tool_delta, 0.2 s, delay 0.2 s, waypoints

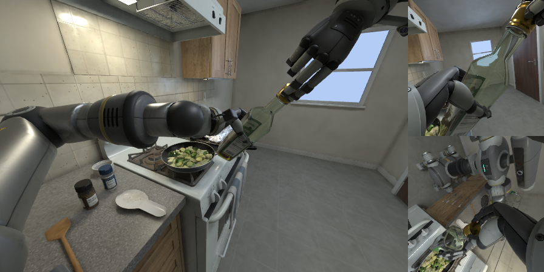R 168 16 273, -31 76 57, -57 33 -75, 24, tips 12 22 104, 19 59 105, 4 59 105, -9 36 47, -18 35 42. L 130 132 356, 74 66 13, -31 50 -81, 62, tips 13 -1 106, 18 -83 106, 3 -70 107, -10 -75 102, -24 -74 92. Head 28 22. Camera 441, 0 37 93, 100 0 0

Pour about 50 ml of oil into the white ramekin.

R499501498500500402485t503536482i498477492m500479491r501499501l501499501 L500500498500500500485t497466497i501515502m500512497l501501500
